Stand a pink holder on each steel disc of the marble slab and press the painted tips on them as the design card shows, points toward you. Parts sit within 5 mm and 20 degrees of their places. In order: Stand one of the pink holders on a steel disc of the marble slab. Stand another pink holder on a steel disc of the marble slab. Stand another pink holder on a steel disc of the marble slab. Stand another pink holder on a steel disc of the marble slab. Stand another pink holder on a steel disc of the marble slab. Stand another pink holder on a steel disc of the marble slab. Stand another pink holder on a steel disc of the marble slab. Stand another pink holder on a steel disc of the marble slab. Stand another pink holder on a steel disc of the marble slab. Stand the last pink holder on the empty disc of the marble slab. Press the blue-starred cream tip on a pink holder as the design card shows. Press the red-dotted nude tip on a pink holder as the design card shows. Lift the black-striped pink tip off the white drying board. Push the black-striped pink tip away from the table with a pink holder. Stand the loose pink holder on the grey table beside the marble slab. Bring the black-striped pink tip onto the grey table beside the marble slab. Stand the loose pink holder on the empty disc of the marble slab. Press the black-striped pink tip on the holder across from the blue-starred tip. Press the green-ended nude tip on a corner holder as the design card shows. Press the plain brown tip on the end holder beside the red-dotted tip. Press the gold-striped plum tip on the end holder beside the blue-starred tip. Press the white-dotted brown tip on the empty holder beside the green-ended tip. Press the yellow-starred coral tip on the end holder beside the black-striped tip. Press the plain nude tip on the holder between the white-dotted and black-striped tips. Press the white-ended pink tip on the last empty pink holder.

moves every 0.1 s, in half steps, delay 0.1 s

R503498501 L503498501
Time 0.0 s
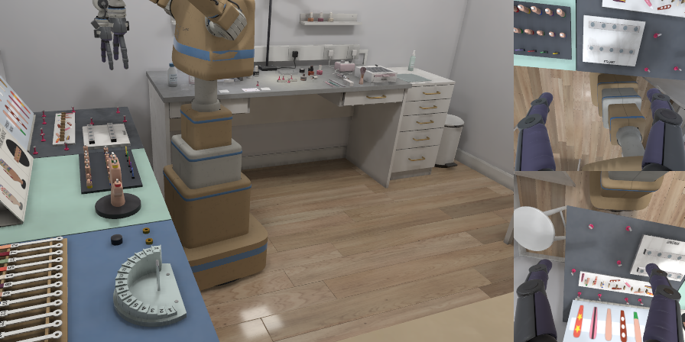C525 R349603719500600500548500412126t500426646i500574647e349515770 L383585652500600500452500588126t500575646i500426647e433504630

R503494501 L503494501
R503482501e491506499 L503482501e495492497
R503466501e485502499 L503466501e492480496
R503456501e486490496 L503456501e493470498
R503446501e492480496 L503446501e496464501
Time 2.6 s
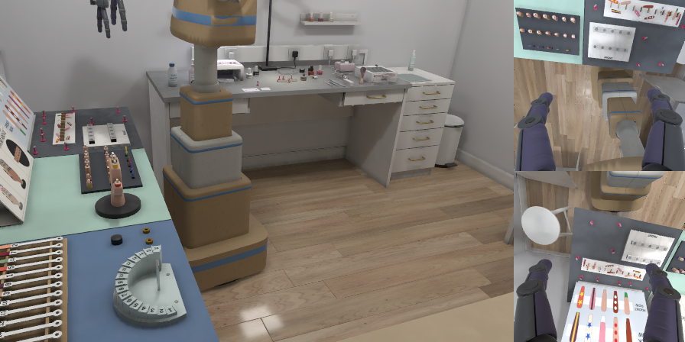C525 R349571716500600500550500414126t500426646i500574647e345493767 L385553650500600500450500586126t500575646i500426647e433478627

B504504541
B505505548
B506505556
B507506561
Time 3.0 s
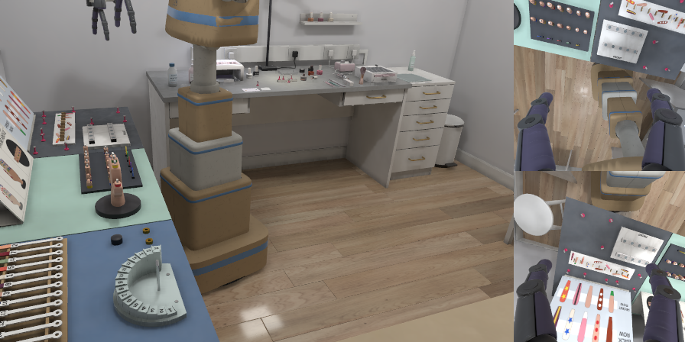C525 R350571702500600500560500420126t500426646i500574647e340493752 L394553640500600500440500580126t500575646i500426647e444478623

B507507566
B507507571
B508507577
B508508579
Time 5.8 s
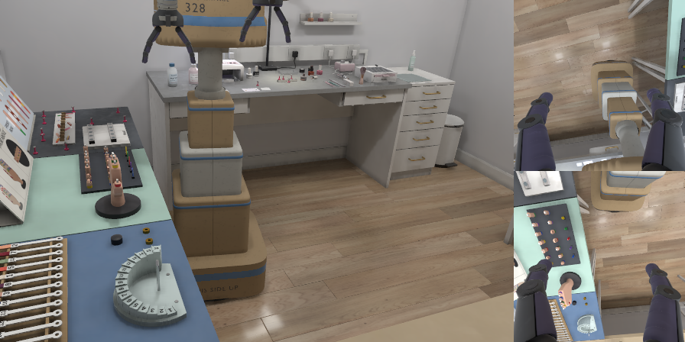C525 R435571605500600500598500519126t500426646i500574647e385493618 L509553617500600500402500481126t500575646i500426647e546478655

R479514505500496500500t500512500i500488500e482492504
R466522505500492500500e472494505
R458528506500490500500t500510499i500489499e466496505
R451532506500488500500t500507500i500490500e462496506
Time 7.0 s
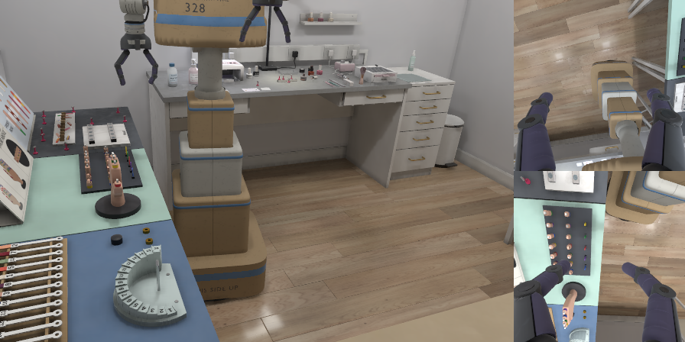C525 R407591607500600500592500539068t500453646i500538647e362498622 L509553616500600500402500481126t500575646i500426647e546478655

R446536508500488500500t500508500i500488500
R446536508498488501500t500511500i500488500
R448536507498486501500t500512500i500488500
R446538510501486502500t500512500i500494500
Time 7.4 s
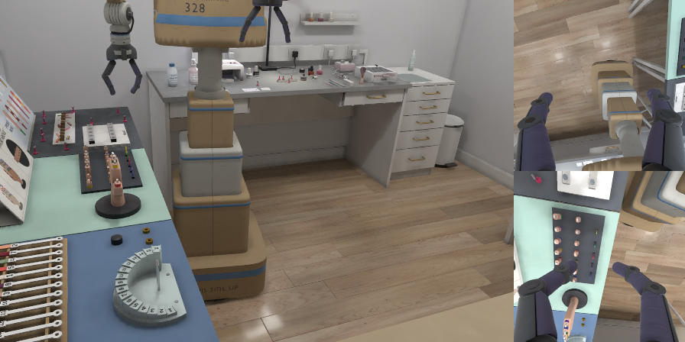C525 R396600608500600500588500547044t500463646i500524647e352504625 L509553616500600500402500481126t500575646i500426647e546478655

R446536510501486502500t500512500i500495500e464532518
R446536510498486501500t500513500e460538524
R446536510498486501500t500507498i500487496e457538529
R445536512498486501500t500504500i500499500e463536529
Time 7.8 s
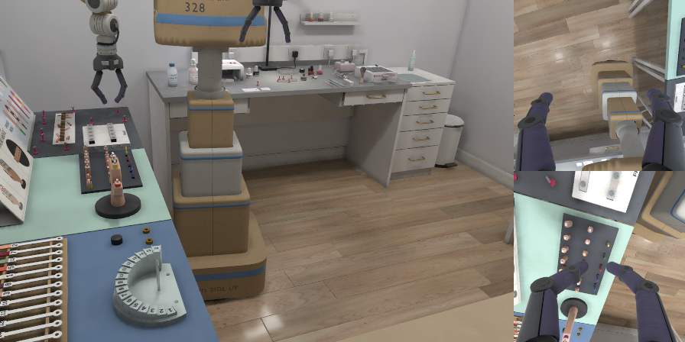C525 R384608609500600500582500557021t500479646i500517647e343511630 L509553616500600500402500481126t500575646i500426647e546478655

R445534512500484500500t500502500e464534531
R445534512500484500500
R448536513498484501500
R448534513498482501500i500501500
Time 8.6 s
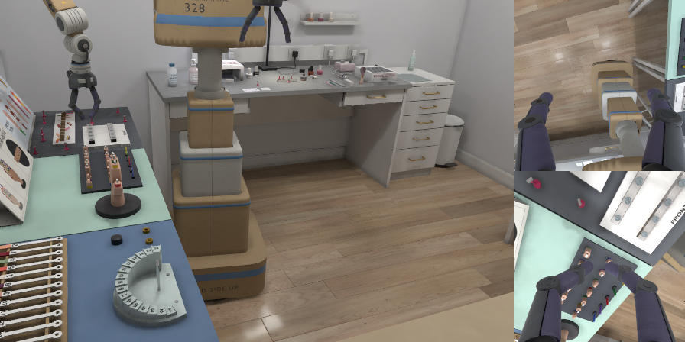C525 R360625614500600500566499575015t500484646i500515647e329522644 L509553616500600500402500481126t500575646i500426647e546479655

R447534518498480501500
R449534517498482501500
R449538519498484501500
R455536517498486501500
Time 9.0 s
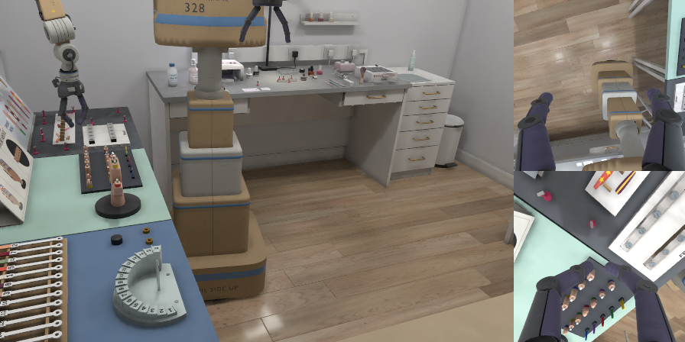C525 R348633618500600500554500584015t500484646i500515647e326525650 L509553616500600500402500481126t500575646i500426647e546479655

R461534515500488500500
R470532512
R482526508
R487520506
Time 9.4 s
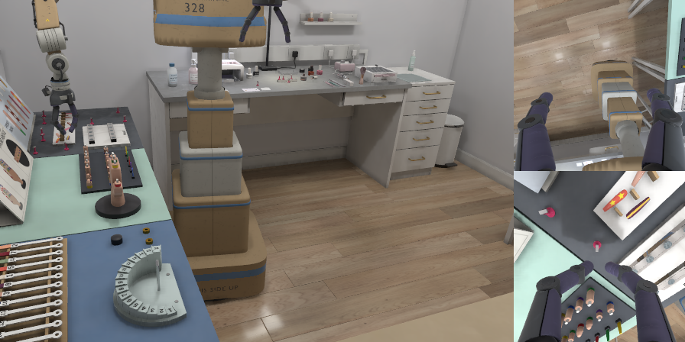C525 R340642621500600501547499588015t500484646i500515647e325527651 L509553616500600500402500481126t500575646i500426647e546479655

R493512504
R497504503
hold
hold
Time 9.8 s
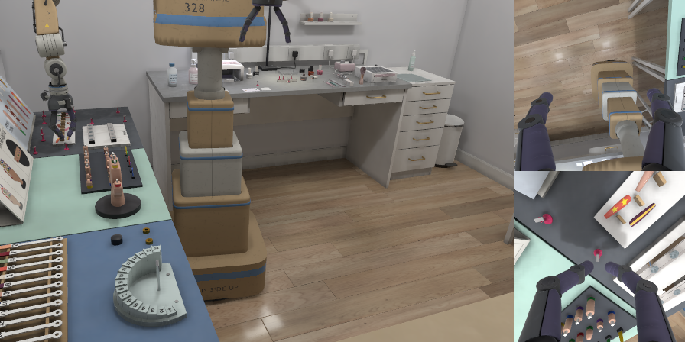C525 R338645621500600500547499588015t500484646i500515647e326529651 L509553616500600500402500481126t500575646i500426647e546479655

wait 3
R503494503
hold
R503494503
hold
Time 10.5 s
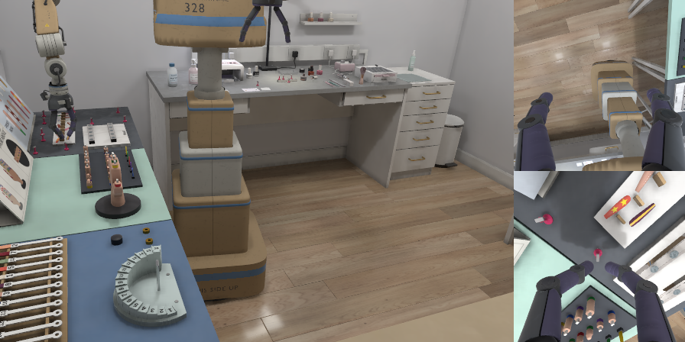C525 R338645621500600500547500588015t500484646i500515647e326529651 L509553616500600500402500481126t500575646i500426647e546479655

hold
R500512500500496500500e506516494
R499526498500494500500e511526490
R500528500
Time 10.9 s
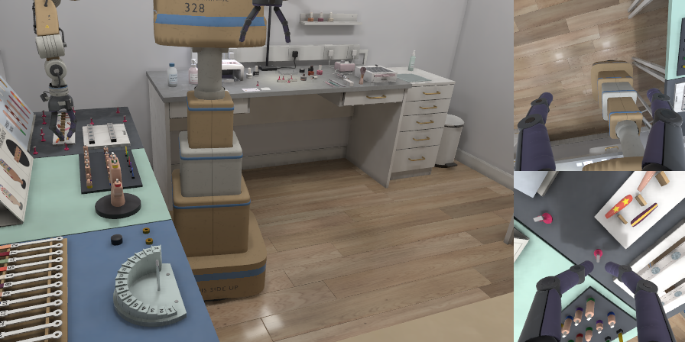C525 R338647621500600500546499589015t500484646i500515647e326530651 L509553617500600500402500481126t500575646i500426647e546479655

R502522499498498501500
R501514502498498501500
R501508504t500505500i500495500
hold
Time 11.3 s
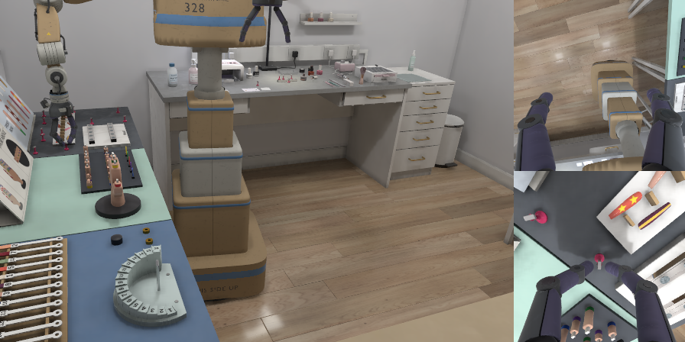C525 R338652621500600500544500590014t500484646i500515647e328534649 L509553616500600500402500481126t500575646i500426647e546479655

Rt500505500i500495500
R503496501t500505500i500494500
Rt500505500i500495500
Rt500501500i500497499
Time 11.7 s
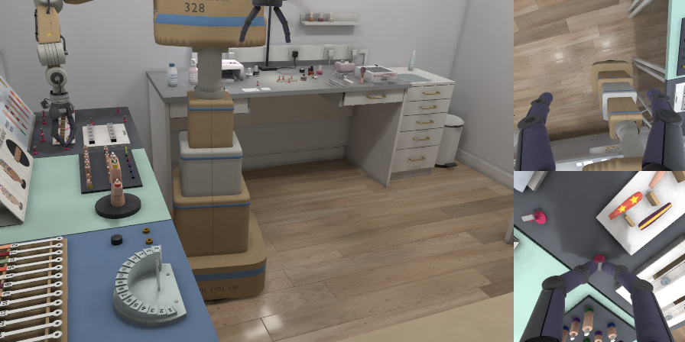C525 R338652621500600500544500590003t500490646i500510647e328534649 L509553616500600500402500481126t500575646i500426647e546479655

Rt500503498i500493496
Rt500507496i500488494
R503496503500498500500t500509496i500487494
R511482509500486500500t500509496
R525468517500470500500
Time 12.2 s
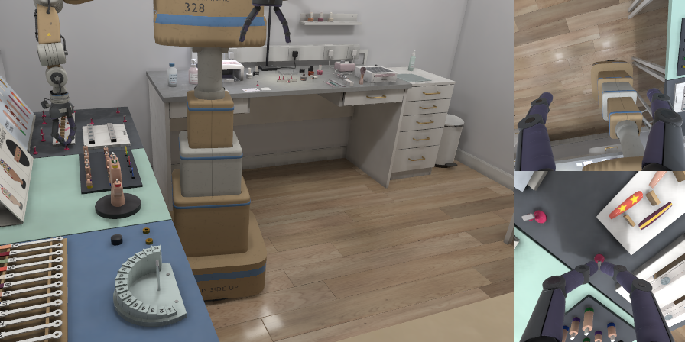C525 R338652621500600500544500590001t500491646i500508646e328534649 L509553616500600500402500481126t500575646i500426647e546479655

R543460528500446500500
R559460537500426500500
R567464541500420500500
R561472538500426500500
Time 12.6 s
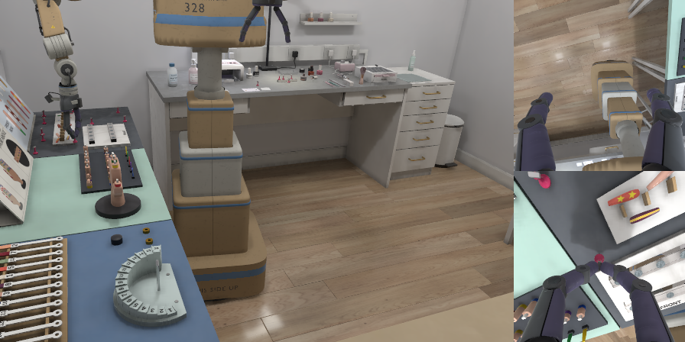C525 R346645626500600500508500600001t500491646i500508646e326530652 L509553617500600500402500481126t500575646i500426647e546479655

R546488529500442500500
R530500520500464500500
R514502510500482500500
R506500504
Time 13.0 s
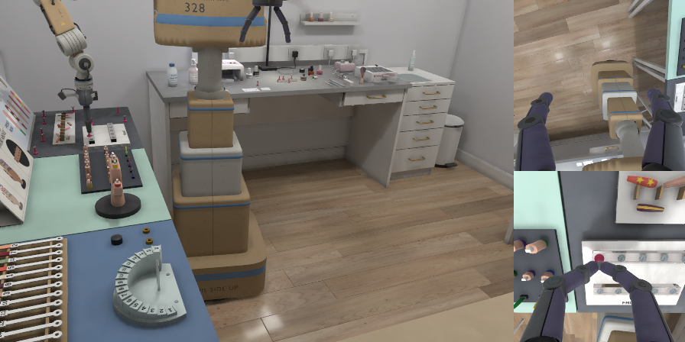C525 R356642632500600499466500594001t500491646i500508646e326530651 L509553616500600500402500481126t500575646i500426647e546479655

hold
hold
R501504504
R504510505
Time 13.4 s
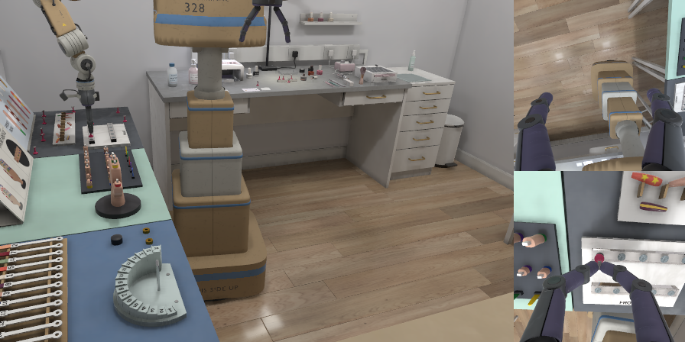C525 R357643632500600500463500593001t500491646i500508646e326530651 L509553616500600500402500481126t500575646i500426647e546479655

R504510505
R501506504t500506497i500491496
R501502502t500502499i500497499
Rt500499500i500501500
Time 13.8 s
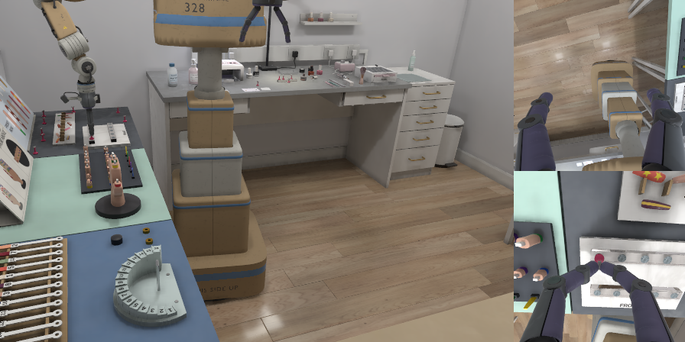C525 R357645632500600500463500593001t500491646i500508646e327531650 L509553616500600500402500481126t500575646i500426647e546479655

Rt500497500i500503500
Rt500495500i500505500
Rt500494500i500506500
Rt500496500
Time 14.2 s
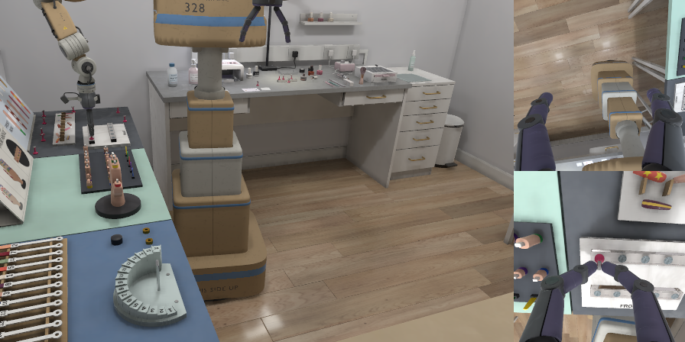C525 R357645632500600500463500593006t500488646i500511646e327532650 L509553616500600500402500481126t500575646i500426647e546479655

hold
R501492502i500501500
R501470504
R499450511500504500500
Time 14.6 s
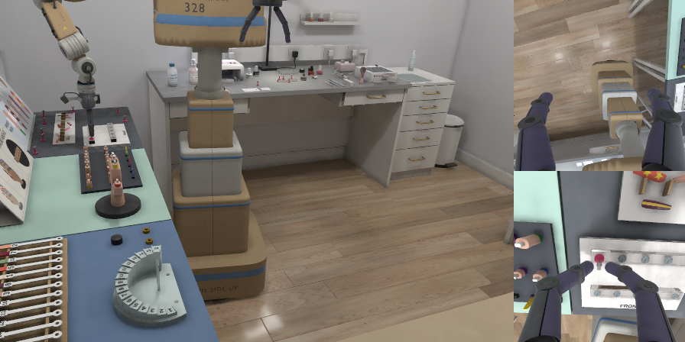C525 R357645632500600500463500593015t500484646i500516646e327531650 L509553616500600500402500481126t500575646i500426647e546479655

R486458545500524500500
R473478583500546500500
R464492605502558499500
R464500607500560500500
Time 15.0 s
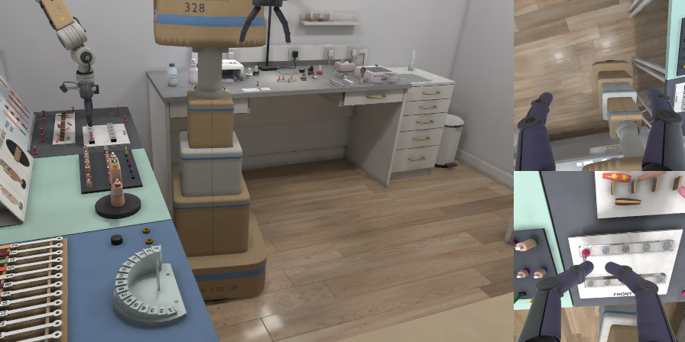C525 R354638641500600499480500598015t500484646i500516646e321527660 L509553616500600500402500481126t500575646i500426647e546479655

R464506607500560500500
R464508607500560500500
R464512607499560498500e493476534 Le495500497
R465514603499558498500e496484514
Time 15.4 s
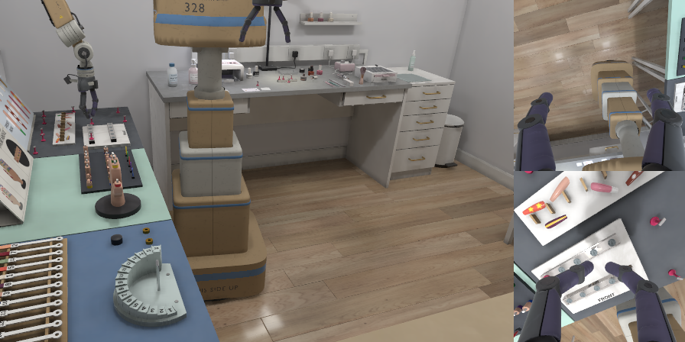C525 R346639664500600500524500597015t500484646i500516646e317522675 L509553617500600500402500481126t500575646i500426647e546479655

R465518596500552500500e499504496
R469524584500546500500e501524485
R479526564500534500500
R490524539498522501500
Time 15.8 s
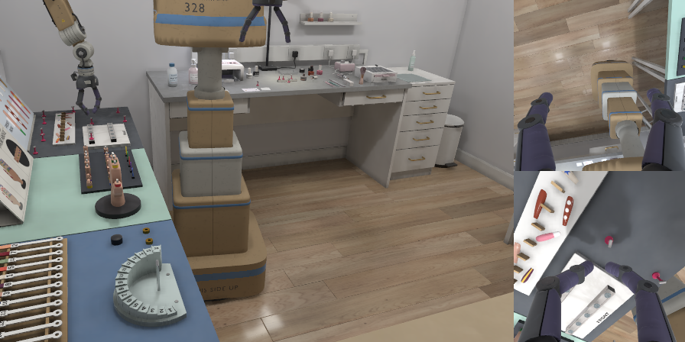C525 R339644684500600500560499580015t500484646i500516646e317522675 L509553617500600500402500481126t500575646i500426647e546479655

R498514518
hold
R501498502500500500500
hold
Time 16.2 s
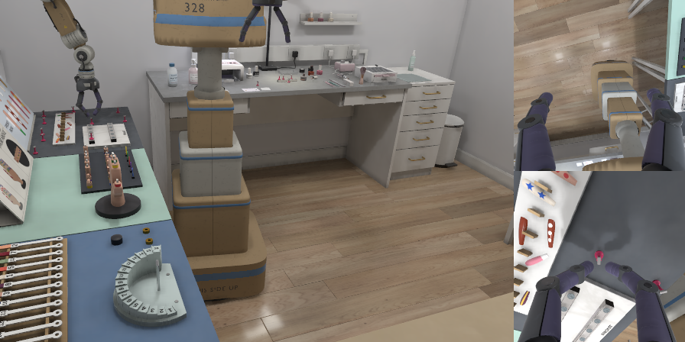C525 R337648689500600500567500574015t500484646i500516646e317527673 L509553616500600500402500481126t500575646i500426647e546479655

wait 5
R501498504
hold
hold
hold
R501512502
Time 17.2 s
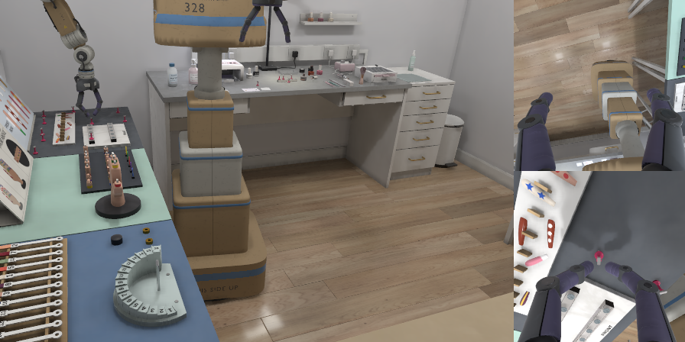C525 R337648689500600500567500574015t500484646i500516646e318527673 L509553617500600500402500481126t500575646i500426647e546479655

R501524502500498500500
R501520504e504522499
R501510502t500504500i500496500
R499502504
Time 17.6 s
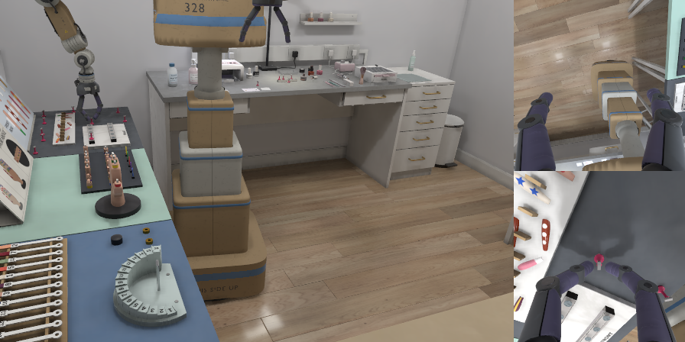C525 R337652689500600500567500575015t500484646i500516646e318531672 L509553616500600500402500481126t500575646i500426647e546479655

Rt500504500i500496500
Rt500504500i500495500
Rt500504500i500495500
Rt500504500i500495500
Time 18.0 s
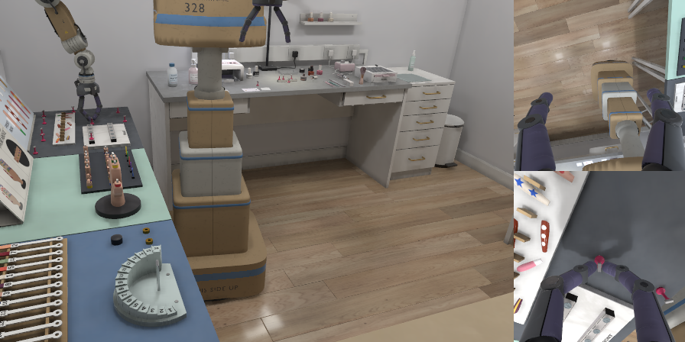C525 R337652689500600500567500575005t500489646i500511647e318531673 L509553616500600500402500481126t500575646i500426647e546479655

Rt500501499i500497498
Rt500504498i500492496
Rt500508496i500488494
hold
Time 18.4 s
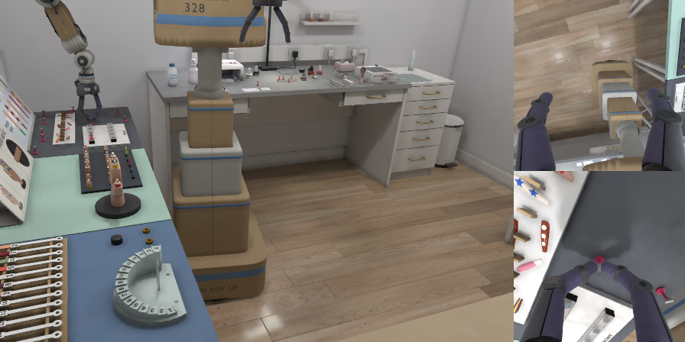C525 R337652689500600500567500575002t500490646i500509646e318531673 L509553617500600500402500481126t500575646i500426647e546479655

R504496499500498500500i500489495
R513482487500490500500
R526470470500480500500
R549468439500462500500
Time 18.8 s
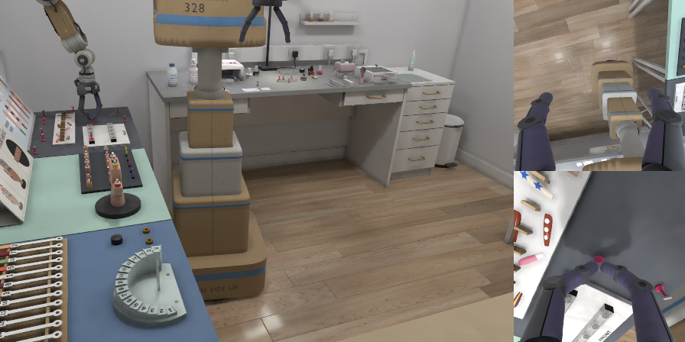C525 R338650687500600500563500578001t500491645i500508646e318530673 L509553617500600500402500481126t500575646i500426647e546479655

R567474416500444500500
R577476402500436500500
R577478402500436500500
R580480399500434500500
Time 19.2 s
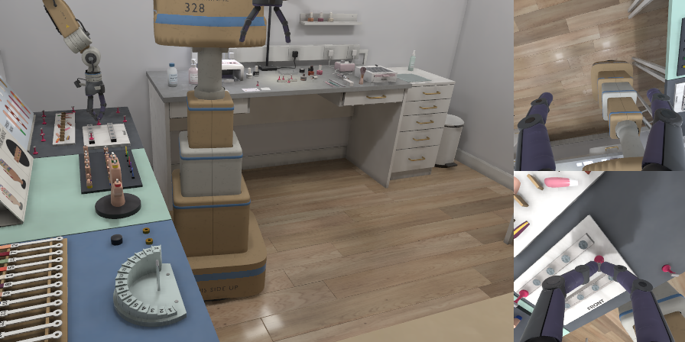C525 R352645668500600500527500596001t500491645i500508646e318527670 L509553616500600500402500481126t500575646i500426647e546479655

R577482402501436502500
R575484403501438502500
R567490412501444502500
R554498435500456500500
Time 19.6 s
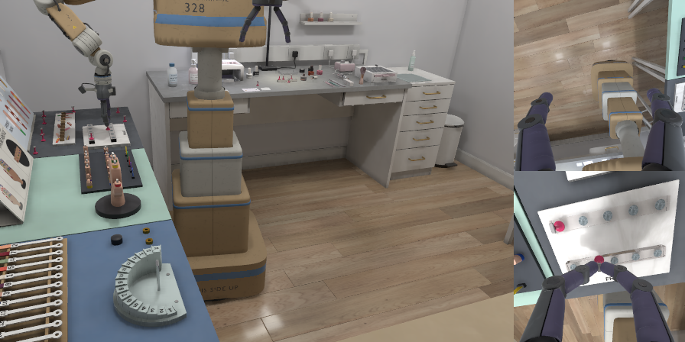C525 R368642647501600500481500598001t500491645i500508646e324536658 L509553616500600500402500481126t500575646i500426647e546479655

R535504459500472500500
R517504482501486502500
hold
hold
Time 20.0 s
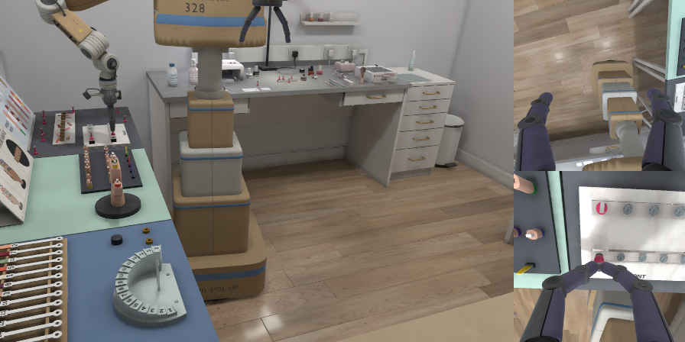C525 R374643639500600500463500593001t500491645i500508646e330542650 L509553616500600500402500481126t500575646i500426647e546478655

hold
R501504502
R501512502
R501512502e504502494
R501508504t500506498i500492497
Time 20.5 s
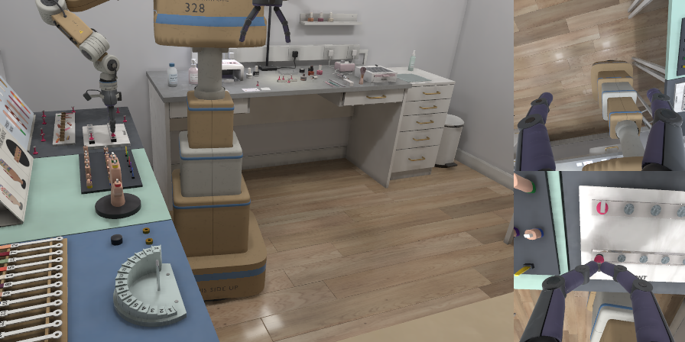C525 R374644639500600500463500593001t500491645i500508646e331543649 L509553616500600500402500481126t500575646i500426647e546479655

Rt500502499i500497499
Rt500499500i500501500
Rt500497500i500503500
Rt500496500i500505500
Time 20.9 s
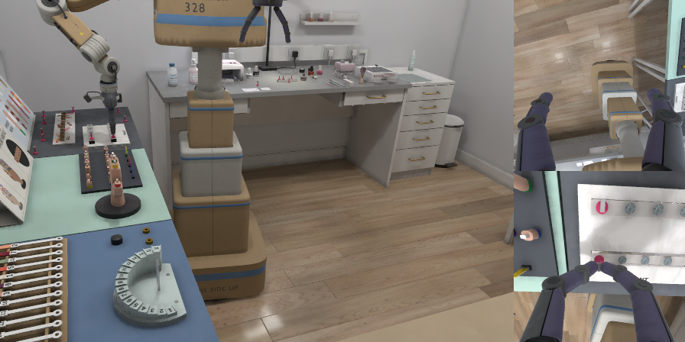C525 R374646639500600500463500593002t500490646i500509646e331543649 L509553616500600500402500481126t500575646i500426647e546478655

R501498502i500504500
Rt500497500
Ri500502500
R501492502t500498500
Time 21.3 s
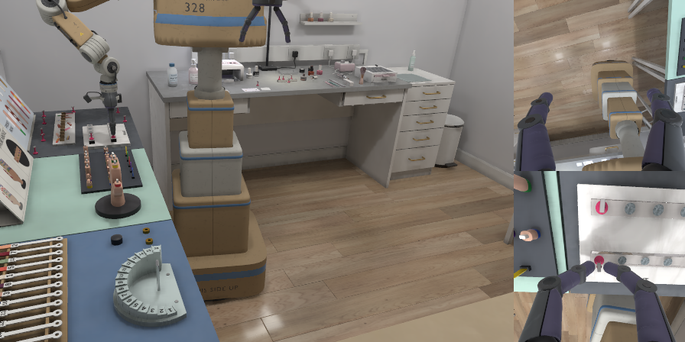C525 R374646639500600500463500593011t500486646i500514646e331543649 L509553616500600500402500481126t500575646i500426647e546478655

R494472502497506499500
R482454502499516498500i500501501
R446468501500544500500
R410492501501572502500
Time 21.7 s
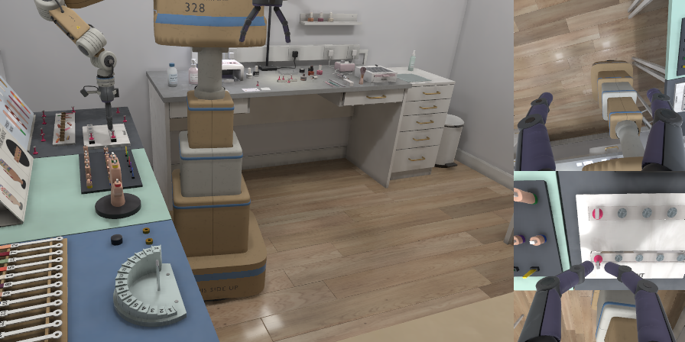C525 R371640639501600500472501596014t500484646i500515646e328539651 L509553616500600500402500481126t500575646i500426647e546478655

R391504501500586500500
R390506499499588498500
R390506499500588500500
R391506501500588500500
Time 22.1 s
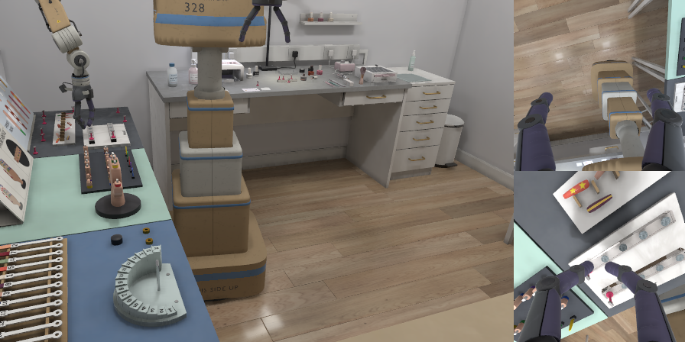C525 R348641639500600500534500594014t500484646i500515647e321530662 L508553617500600500402500481126t500575646i500426647e546478655

R387508502500590500500
R388510500500588500500
R394512500498584501500
R403514501499576503500
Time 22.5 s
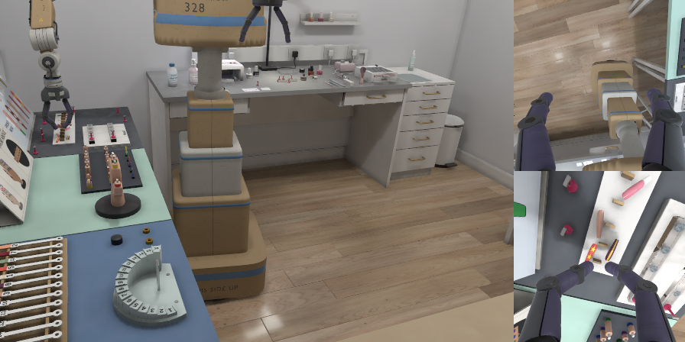C525 R324644638501600500584499554014t500484646i500515647e319526667 L509553616500600500402500481126t500575646i500426647e546478655

R425514502501560502500
R454514501500540500500
R479508501499520503500
R494502502499506503500
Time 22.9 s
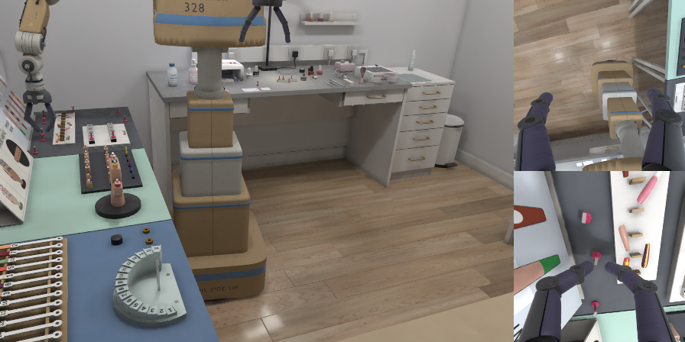C525 R310648639501600500599499517014t500484646i500515647e320529666 L509553616500600500402500481126t500575646i500426647e546478655

hold
R501496502
R501496502
R501498502
R501510502500502500500
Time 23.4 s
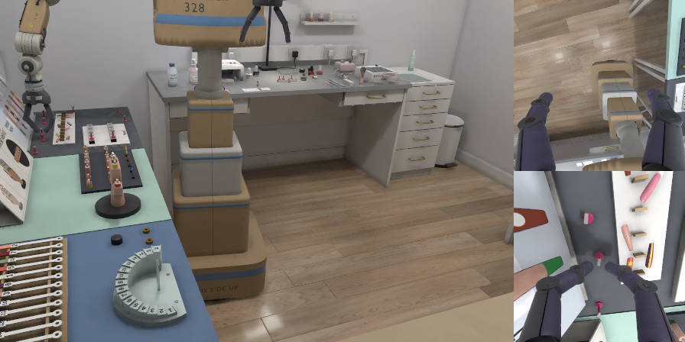C525 R309648638500600500599500516014t500484646i500515647e320529666 L509553616500600500402500481126t500575646i500426647e546478655

R502520499500506500500
R503518501
R501510502t500504501i500494500
hold
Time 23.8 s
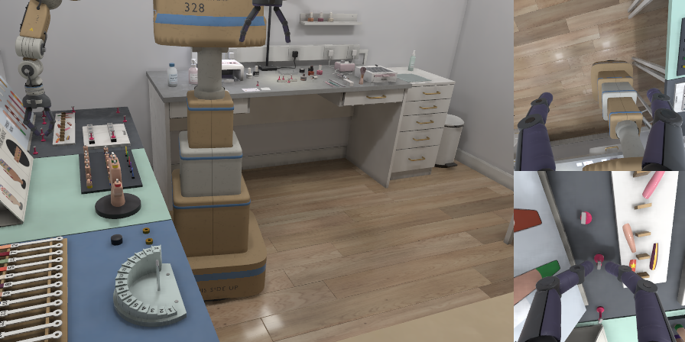C525 R309652638500600500599500514014t500484646i500515647e321532664 L509553616500600500402500481126t500575646i500426647e546478655

Rt500505500i500494500
Rt500506500i500494500
Rt500506500i500494500
Rt500502499i500495498
